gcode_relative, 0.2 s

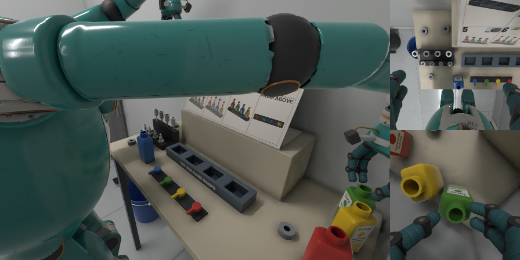R 553 -562 136, -1 -1 -100, 71 71 -2, 39, tips 0 -29 145, 12 28 146, -12 28 146. L 437 47 418, 0 0 -100, 0 -100 0, 126, tips 0 75 145, 12 -74 147, -12 -74 147. Base. Camera 57 -564 427, 55 71 -44, 79 -62 0

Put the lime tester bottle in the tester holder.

T1 G91 G1 X0.0 Y0.0 Z-7.9 A0.0 B0.0 C0.1 S40.3
